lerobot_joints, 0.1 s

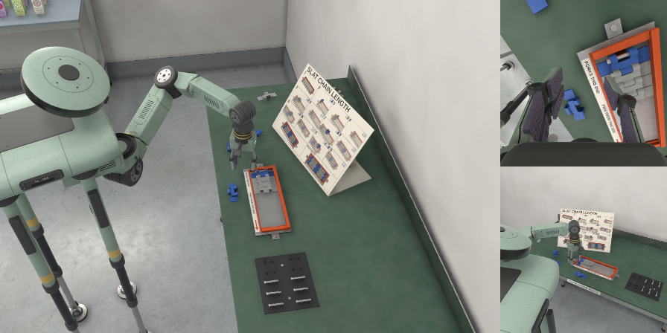R joints -41 113 74 109 63 96 57, 630 -139 950, 0 0 -100, 77 -64 0, 56. Torso joints 573. Base. Camera 70 -1339 2349, 30 61 -73, 90 -44 -1
{"j1.pos": -41.4, "j2.pos": 112.6, "j3.pos": 73.9, "j4.pos": 109.4, "j5.pos": 63.1, "j6.pos": 96.4, "j7.pos": 57.2, "grip.pos": 47, "t1.pos": 573.0, "forward.pos": 0.0, "left.pos": 0.0, "turn_left.pos": 0.0}

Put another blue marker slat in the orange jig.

{"j1.pos": -45.9, "j2.pos": 112.6, "j3.pos": 73.4, "j4.pos": 110.3, "j5.pos": 62.9, "j6.pos": 96.3, "j7.pos": 37.2, "grip.pos": 47, "t1.pos": 573.2, "forward.pos": 0.2, "left.pos": -0.1, "turn_left.pos": 0.0}
